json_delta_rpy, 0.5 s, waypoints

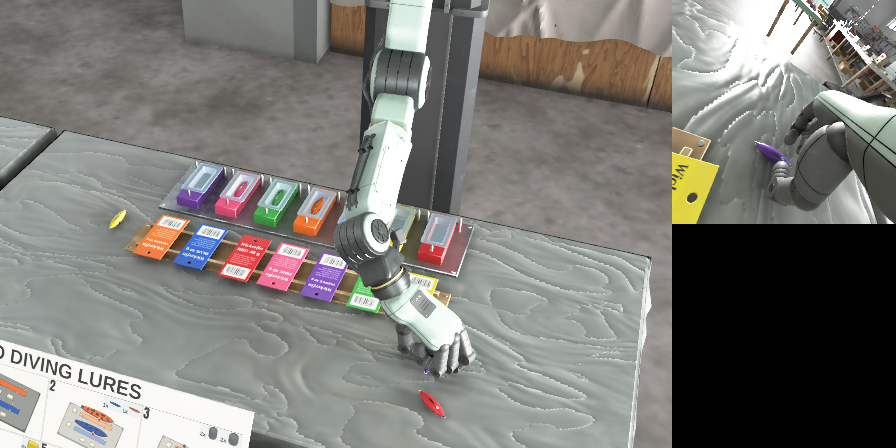R 659 114 10, 2 5 -100, 37 93 6, 16, tips 22 32 129, 23 81 130, 8 52 90, -14 49 79. Base. Camera 1697 120 1113, -77 -13 -62, -18 98 2

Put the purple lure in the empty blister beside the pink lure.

{"arm": {"position": {"x": 0.1, "y": -0.1, "z": -10.7}, "rotation": {"roll": 0.0, "pitch": -0.1, "yaw": 0.0}, "thumb": {"thumb_x": 0.0, "thumb_y": -0.3, "thumb_z": 0.0}, "middle": {"middle_x": 0.0, "middle_y": 0.0, "middle_z": 0.1}, "ring": {"ring_x": 0.0, "ring_y": -0.3, "ring_z": -0.4}}}
